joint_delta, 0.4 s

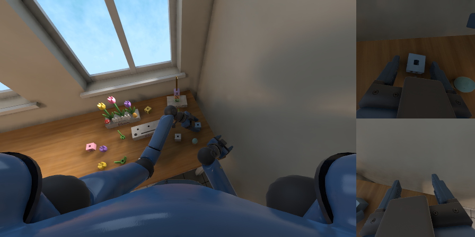R joints -29 -24 136 -55 -96 67, 363 -264 854, 51 -64 -57, -79 -62 0, 72. L joints -22 17 89 43 -85 -62, 506 -123 810, 1 -74 -67, -100 -2 0, 72. Torso joints 579. Base. Head 0 56. Camera 101 0 1492, 56 0 -83, 0 -100 0

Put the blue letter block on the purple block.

L496501488499512496460 B500500500
